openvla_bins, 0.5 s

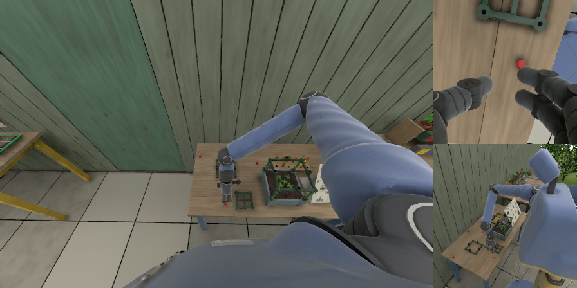R 56 319 924, 2 65 76, 11 76 -64, 27, tips 0 -26 177, 15 24 178, -15 24 178. Base. Camera 1034, 0 -65 -76

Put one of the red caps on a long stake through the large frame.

131 172 150 127 129 131 46 128 128 128 128 128 128 128 128 128 128 128 128
